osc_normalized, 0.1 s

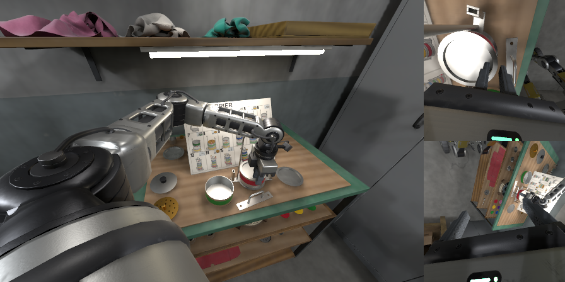R 223 -260 1267, 11 52 -85, -13 85 50, 110. L 455 215 934, 0 0 -100, -62 -79 0, 20. Base. Head 49 35. Camera 98 66 1353, 54 61 -58, 75 -66 0

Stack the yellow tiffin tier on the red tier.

[0.000, 0.000, 0.000, 0.000, 0.000, 0.000, -1.00, -0.002, -0.002, 0.024, 0.000, 0.000, 0.000, 0.63, 0.000, 0.000, 0.000, 0.000, 0.000]
